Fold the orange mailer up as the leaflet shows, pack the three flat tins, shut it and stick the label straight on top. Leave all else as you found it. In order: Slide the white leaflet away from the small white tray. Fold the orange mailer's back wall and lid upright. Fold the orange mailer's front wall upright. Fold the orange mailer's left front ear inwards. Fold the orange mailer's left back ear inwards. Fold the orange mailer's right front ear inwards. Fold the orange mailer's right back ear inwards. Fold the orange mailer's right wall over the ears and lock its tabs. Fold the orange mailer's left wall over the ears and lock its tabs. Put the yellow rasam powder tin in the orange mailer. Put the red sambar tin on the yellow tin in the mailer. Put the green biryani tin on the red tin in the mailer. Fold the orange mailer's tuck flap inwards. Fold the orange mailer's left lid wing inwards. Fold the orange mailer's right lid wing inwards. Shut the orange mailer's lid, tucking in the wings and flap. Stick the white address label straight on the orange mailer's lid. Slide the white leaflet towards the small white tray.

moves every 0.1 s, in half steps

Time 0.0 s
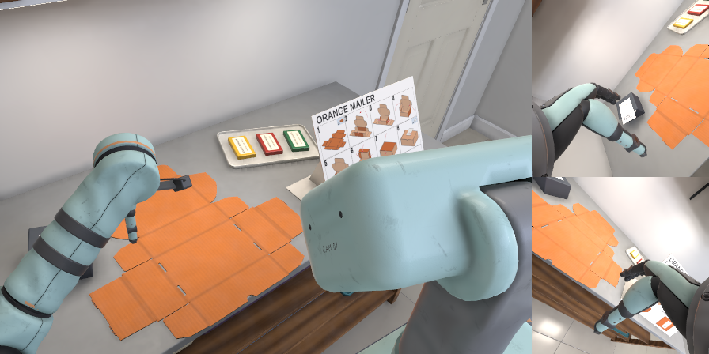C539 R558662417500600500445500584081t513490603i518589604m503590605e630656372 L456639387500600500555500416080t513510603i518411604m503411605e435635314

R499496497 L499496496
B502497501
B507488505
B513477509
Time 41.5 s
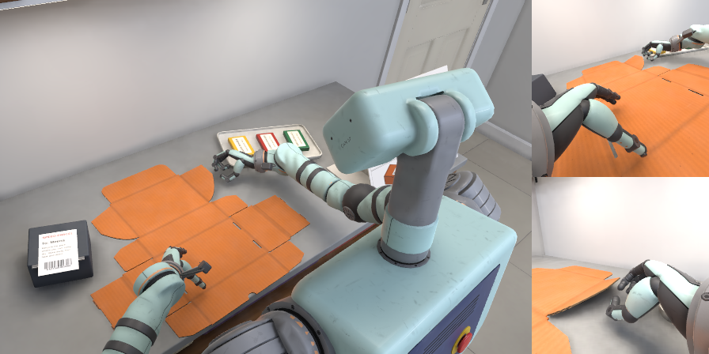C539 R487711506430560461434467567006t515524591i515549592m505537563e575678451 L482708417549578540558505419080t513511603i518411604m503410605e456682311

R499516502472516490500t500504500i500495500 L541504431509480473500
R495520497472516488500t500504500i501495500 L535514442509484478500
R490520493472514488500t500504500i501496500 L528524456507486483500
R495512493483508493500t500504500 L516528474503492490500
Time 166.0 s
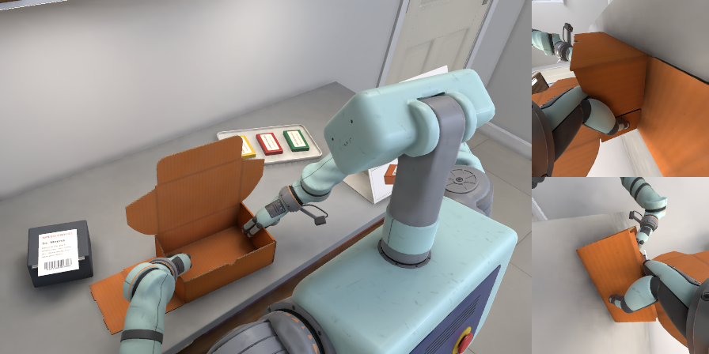C539 R514708450461590520424481438006t513531603i518549604m504549604e599624475 L466708421454565560421500439000t508470604i517462604m504460604e473695312

Rt503526487i499484493m500492496
Rt503529484i499482491m500491495
Rt503530483i499481490m500490495
Ri498482491
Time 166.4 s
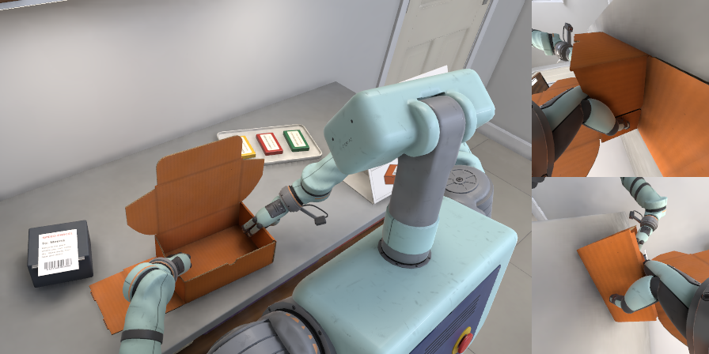C539 R514708450462590520424481438003t513532603i517547604m503548604e599624475 L466708421454565560421500439000t508470604i517462604m504460604e473695312

R497496496
R497498496499500502500
R497504496
R500506496
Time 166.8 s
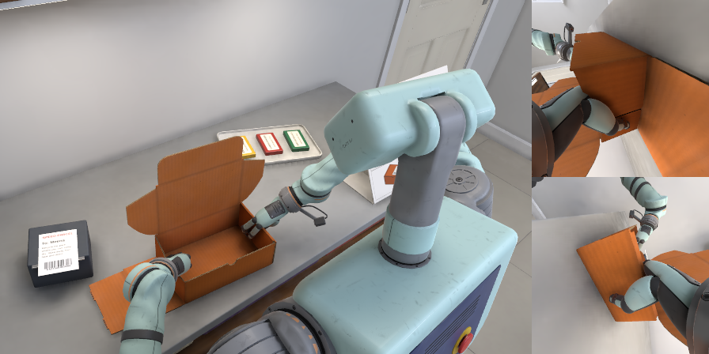C539 R514709451461590520424481438003t513531603i520547604m503548604e600625475 L466708421454565560421500439000t508470604i517462604m504460604e473695312

R500506496e491504500
R497510496e491506500
R497516496e496518500
R499518497e496522500
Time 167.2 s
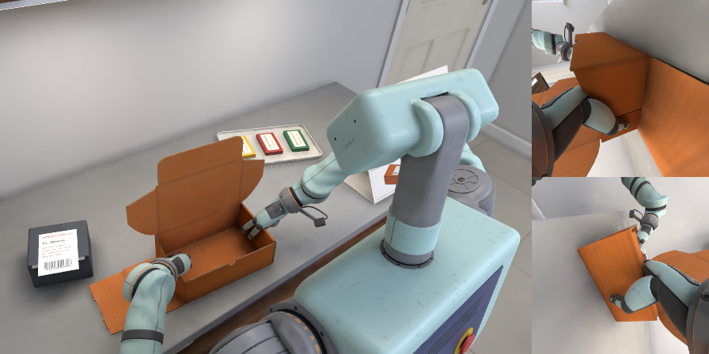C539 R514709450461590520424480439003t512532603i520547604m503548604e599625475 L467708421454565560421500439000t508470604i517462604m504460604e473695312

R499522497e497524501
R499524497e500528500
R499524497e500528500
Re500528500
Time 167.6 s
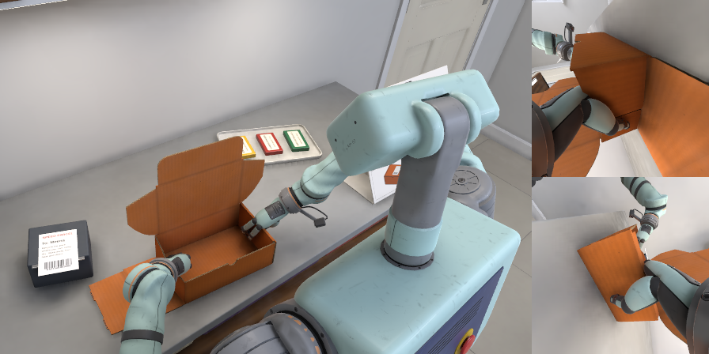C539 R514710450462590519423481439003t511532602i520547604m503548604e598625475 L466708421454565560421500439000t508470604i517462604m504460604e473695312

hold
hold
R499526497t505528485i496484492m501492496
Rt505527486i496485492m501493496
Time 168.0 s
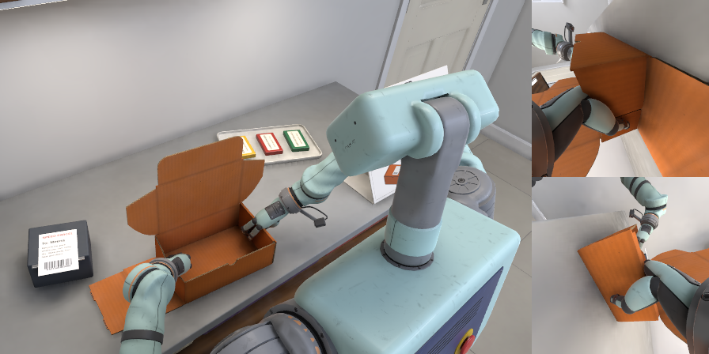C539 R514710450462591519423481439003t511532602i520547604m503548604e598625475 L466708421454565560421500439000t508470604i517462604m504460604e473695312

Rt505526487i496486493m501493497
Rt505525488
Rm501494497
Rt505524489
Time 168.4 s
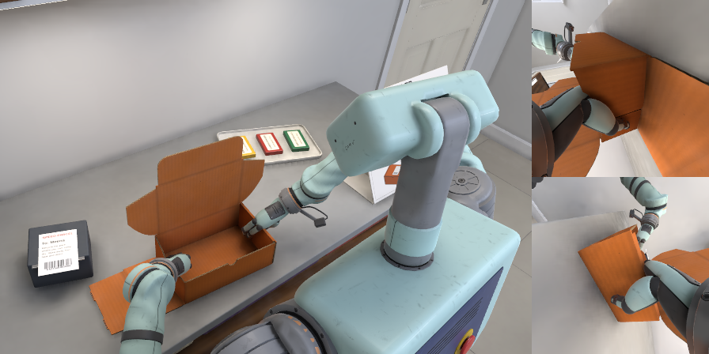C539 R514710450463591518423481439003t510532602i514547603m504548604e598625475 L466708421454565560421500439000t508470604i517462604m504460604e473695312

Ri503486494
hold
Rt504518493i502489496m500495498
R496526498t501506498i499496498m500498499
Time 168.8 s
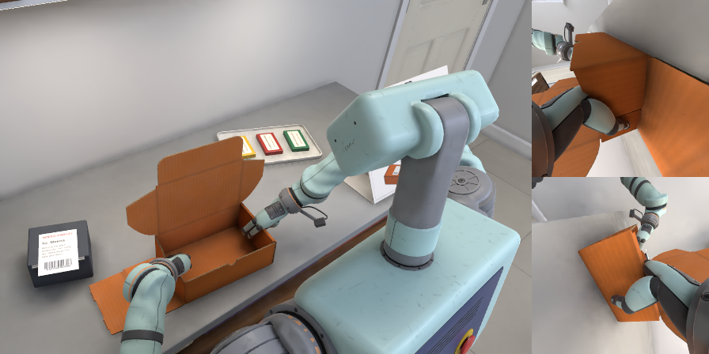C539 R514710450463591519423481439004t510531602i516547604m504548604e598625475 L466708421454565560421500439000t508470604i517462604m504460604e473695312

Rt500499500i497500500m500501500
R498528499t500499500i498501500
hold
Rm500501500
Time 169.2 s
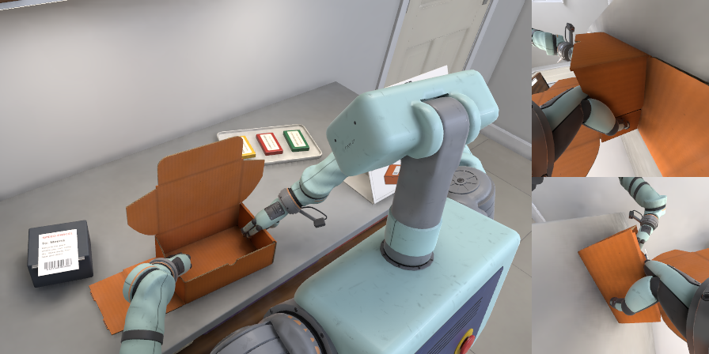C539 R514710450462591517424480439009t510528603i514548604m504549604e599627475 L466708421454565560421500439000t508470604i517462604m504460604e473695312

R499528502
R499528502t501503499i500499500
hold
Rt501504499
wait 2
R499514502508500502500t503497501i504503501m500498501 Lt505470485i498515492m500510494
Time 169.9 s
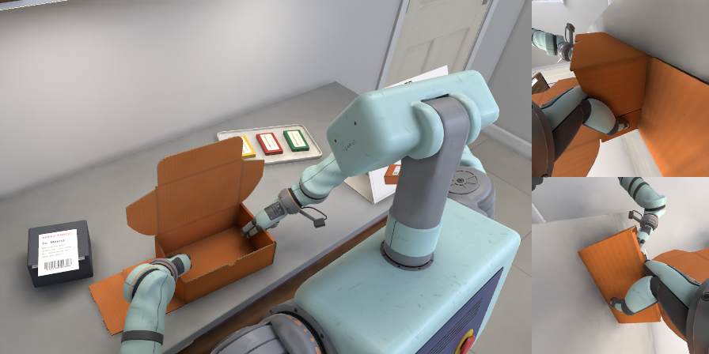C539 R514710450462591517424479439009t510528603i514548604m504550604e599627475 L466708421454565560421500439000t508470604i517462604m504460604e473695312

R498502499 Lt504473487i499513493m500509495
R498498499i503503501m500497501 Lt504475489i499512494m500508495
R497496501t501498501m500496501 L499502502503500504500t503476490i499511494
R493496505504496502500m500498500 L500502500503494504500t503477491m500507496
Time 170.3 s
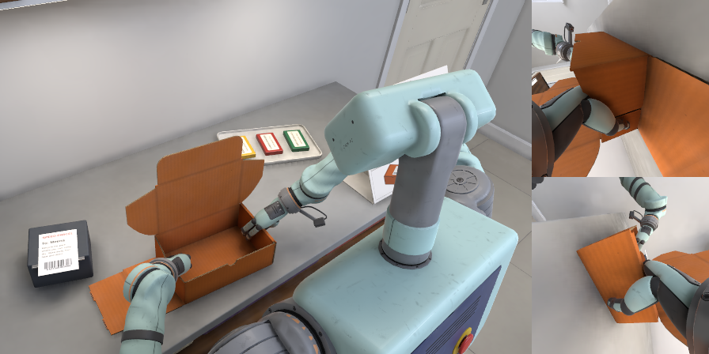C539 R513709450461590519424480438012t512525604i518551605m504548606e598625475 L466708421453565560421500439000t508471604i517462604m505460604e473695312

R490498515502492501500t501506499i500496499m500498499 L500502500504490502500t503478491i500510495
R489500521502488501500t501515496i500491497m500496497 L502502501504490502500t503478491i500509495
R489500521502488501500t502520493i499487495m500494496 L502502501501488503500t503479492i500508496
R488500519502488501500i499491496 L502502501502488501500
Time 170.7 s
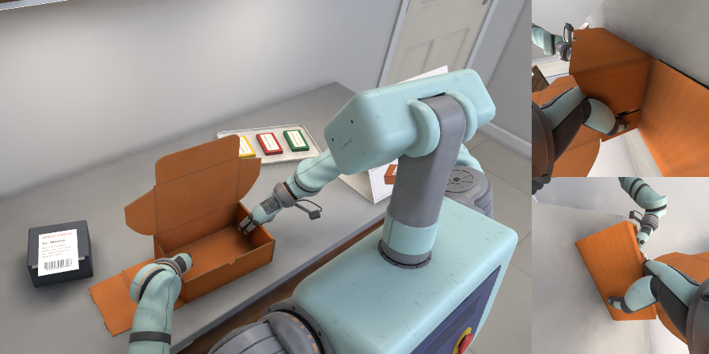C539 R511709454460590516429481432005t513529604i517547604m504546605e601630475 L466708421448565556426500433000t507471604i515462603m506461603e477698313

R489500517500490500500t501517494i500491497m500494497 L502502501504488502500
R493498510500494500500
Ri500490496m500493497
hold
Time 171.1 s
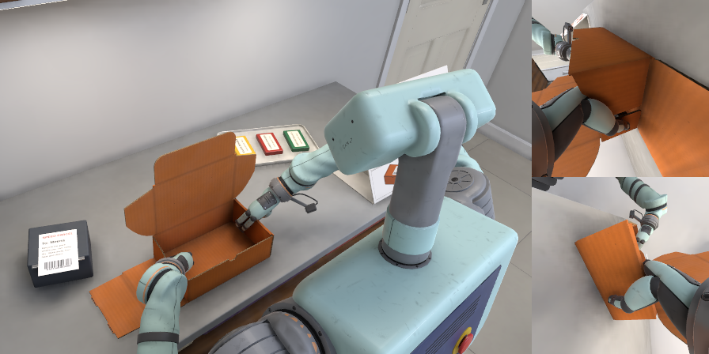C539 R509709456460590514433481428004t514529604i518546604m503546605e601633475 L466708421446565554430500429000t507471604i515462603m506461603e481699314

hold
R500494500t500508497i499495498m501497498
R500488500t500501500i501500500m501500500
R501484498t500499500i500501500m500501500
R501484498t500499500i500502500m500502500
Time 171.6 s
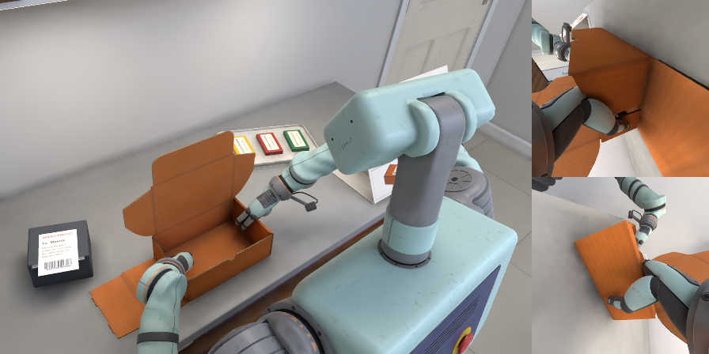C539 R509708456459590514433481428007t514528604i519548605m504547605e601632475 L466708421446565554430500429000t507471604i515462603m506461603e481699314

R501484498t500498500i500502500m500502500
R502482496t500498500i500502500m500502500
R509462487t500491500i500509500m500511499
R516442474t499484500i500516500m500518499
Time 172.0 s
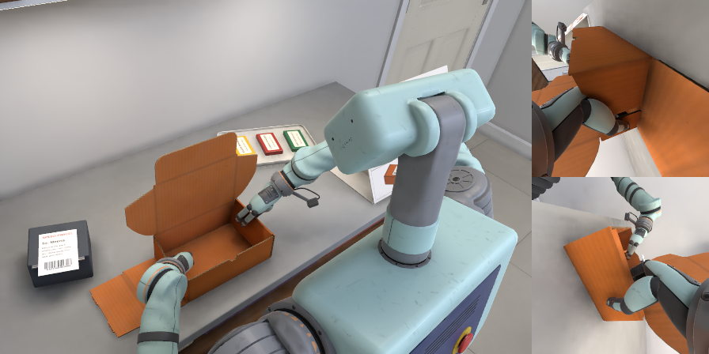C539 R510702455459590514433481428017t514524604i519554605m503552605e603627475 L467708421446565554430500429000t507471604i515462603m506461603e481699314

R519430463t499481500i499522499m500519499
R520432454498504499500t499489500i499520498m500513500
R503452459495514493500t500495500i499507500m500505501
R484474469491524486500i500498501e421410479
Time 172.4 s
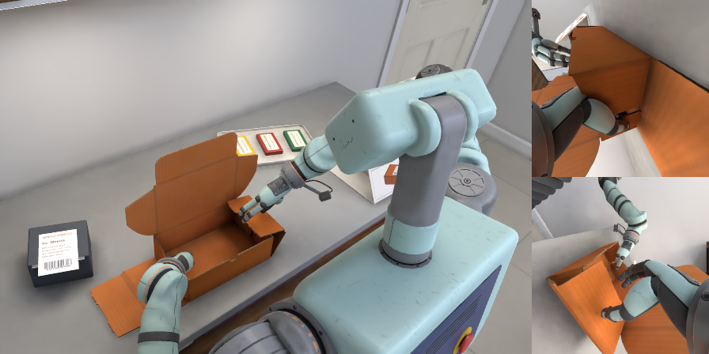C539 R513689447461591515429481432054t513507604i518576604m503571605e600608473 L467708421446565554430500429000t507471604i515462603m506461603e481699314

R474488480492530485500t500501500e412426474
R473496486494532486500t500501500i500496500e415440469 Lt505479492m498507496e507504499
R475500487494532486500i500498500e417450465
R474500489492532485500e418456459
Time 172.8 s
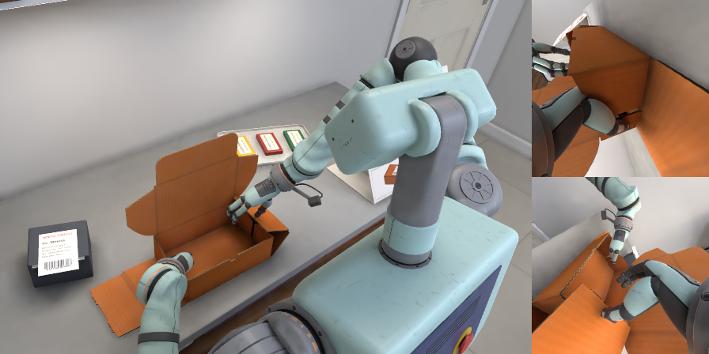C539 R508689444476596517413486453050t513508604i518571605m503571606e581594466 L467708421446565554430500429000t507471604i515462603m506461603e481699314

R472498488492532485500e416454449
R473500486493532487500e417460443
R472506485493532487500e419468439
R469514486493530487500e416482436
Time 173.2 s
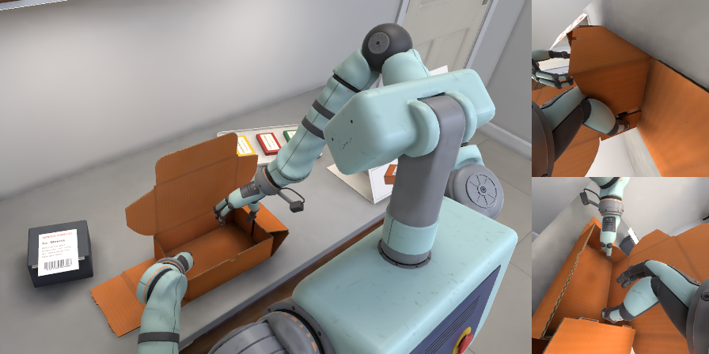C539 R502690441490598515403494477050t513508604i518570605m503571606e563585454 L466708421446565554430500429000t507471604i515462603m506461603e481699314

R465538484493526487500e411506438
R465562484495522488500e408534443
R477580488498514495500e424558465
R491582495e448572491
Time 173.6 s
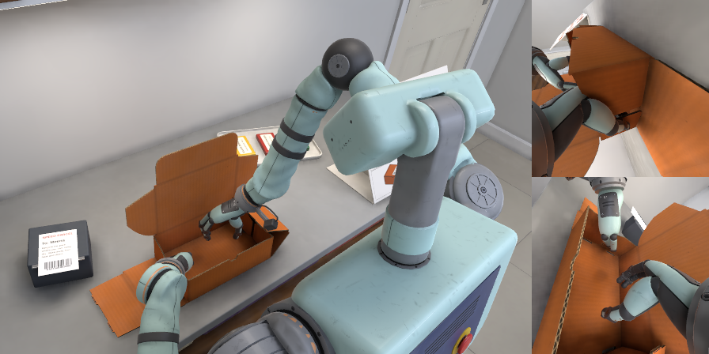C539 R495703438500599511400501493050t513508604i518570605m503571606e545591443 L466708421446565554430500429000t507471604i515462603m506461603e481699314

R501560498e474560507
R503532499
R503520499500500500500
R503516499
